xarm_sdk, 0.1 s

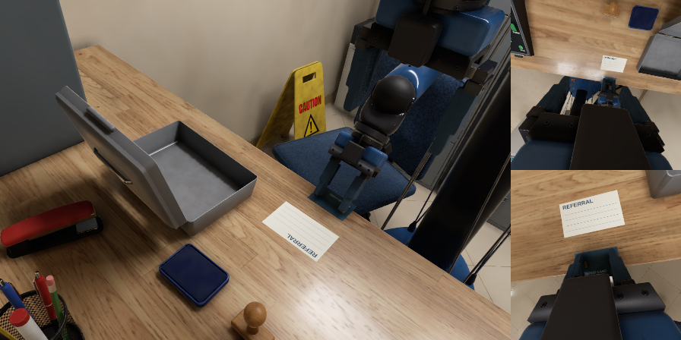R 496 -190 19, 59 0 -80, 1 -100 0, 48. L 631 -92 319, 0 0 -100, 0 -100 0, 94. Camera 989 13 533, -57 -47 -67, -69 72 7
right.set_servo_cartesian([496.3, -189.8, 18.7, 180.0, -36.5, 0.3])
right.set_gripper_position(430)
left.set_servo_cartesian([630.9, -92.3, 319.4, 180.0, 0.0, 0.0])
left.set_gripper_position(850)

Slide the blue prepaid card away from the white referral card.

right.set_servo_cartesian([494.4, -190.2, 14.5, 180.1, -35.9, 0.3])
left.set_servo_cartesian([631.5, -92.6, 319.0, 180.0, 0.0, 0.0])
